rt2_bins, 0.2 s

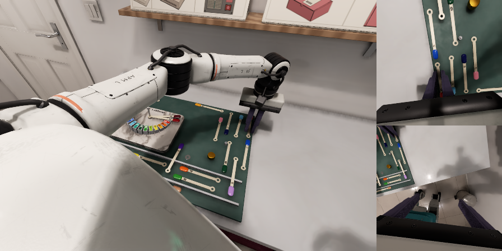R 325 -152 301, 0 0 -100, 0 -100 0, 128. L 618 186 21, 1 0 -100, -40 92 0, 13. Base. Camera 128 55 503, 50 48 -72, 69 -73 0

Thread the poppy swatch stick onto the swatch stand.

0 128 128 128 128 128 128 0 128 128 128 128 128 128 255 128 128 128
